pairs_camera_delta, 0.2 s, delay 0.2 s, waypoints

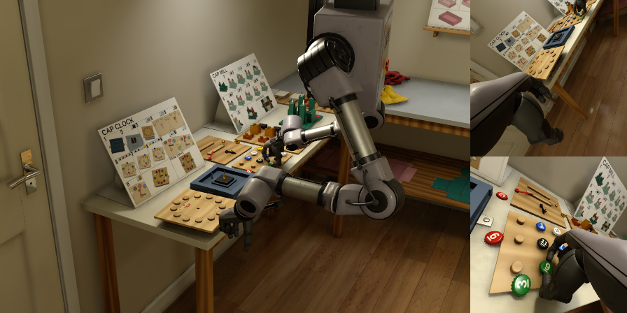R 149 30 2353, 0 91 42, -51 -37 78, 13, tips 15 26 109, 22 63 110, 5 45 63, -12 43 56, -28 40 51. L 13 239 1669, 0 91 42, 46 38 -81, 63, tips 15 -8 124, 24 -86 125, 5 -86 125, -11 -40 66, -27 -38 59. Base. Camera 1037, 0 -91 -42

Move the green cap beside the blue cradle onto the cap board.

R: position x=+1 y=+0 z=-1 rotation rx=+0.4 ry=+0.0 rz=+0.1 grip=+3 thumb thumb_x=+0 thumb_y=-2 thumb_z=+0 index index_x=+0 index_y=+2 index_z=+0 middle middle_x=+0 middle_y=+0 middle_z=+0 ring ring_x=+0 ring_y=+0 ring_z=+1 little little_x=+0 little_y=+0 little_z=+1 | L: position x=+0 y=+0 z=+0 rotation rx=-0.2 ry=+0.0 rz=+0.0 grip=+1 thumb thumb_x=+0 thumb_y=+0 thumb_z=+0 index index_x=+0 index_y=+0 index_z=+0 middle middle_x=+0 middle_y=-1 middle_z=+0 ring ring_x=+0 ring_y=+0 ring_z=-1 little little_x=+0 little_y=+0 little_z=+0 | base forward=+0 left=+0 turn_left=+0.0
